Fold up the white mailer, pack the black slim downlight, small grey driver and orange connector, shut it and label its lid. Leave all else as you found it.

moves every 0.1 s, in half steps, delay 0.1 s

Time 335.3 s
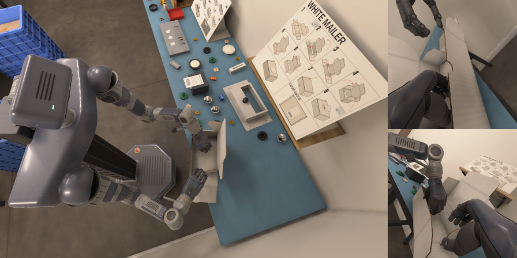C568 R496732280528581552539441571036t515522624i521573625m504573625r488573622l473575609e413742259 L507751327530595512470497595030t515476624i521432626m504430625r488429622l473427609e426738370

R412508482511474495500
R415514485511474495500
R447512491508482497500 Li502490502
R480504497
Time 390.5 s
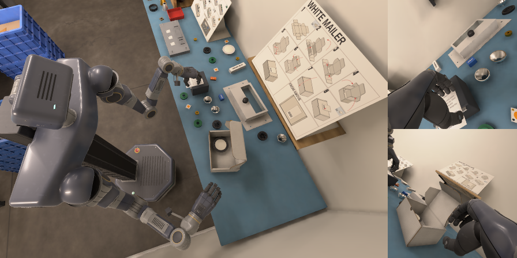C568 R513718264542570557542429557031t515524624i521570625m504570625r487571621l472573609e423738244 L491730420509600505405510472046t515483624i521423625m504422625r487420622l473418609e424738378

L446504592502474498500m500499500
L446506590502474498500
L446510590500472498500
L448514592500472498500
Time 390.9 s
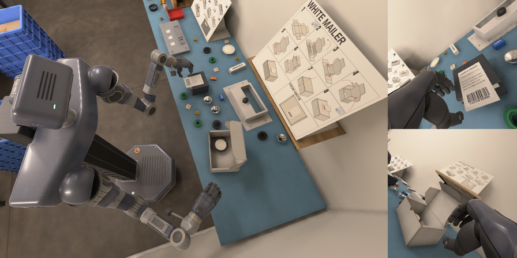C568 R513718264542570557542429557031t515524624i521570625m504570625r487571621l472573609e423738244 L480731440509599507412511453048t515485624i521422625m504421625r487420622l473418609e423738381

L450514592501474496500
L452516590501474496500
L452516590502474498500
L457514583502476498500
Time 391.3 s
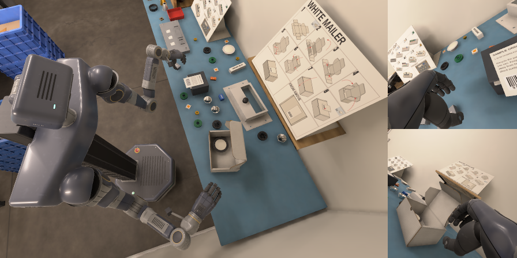C568 R513718264542570557542429557031t515524624i521570625m504570625r487571621l472573609e423738244 L469735460510599508424513436049t515485624i521421625m504421625r487420622l473418609e423737386

L463510568500480498500
L479506538500488498500
L492500511
L498498500502498500500
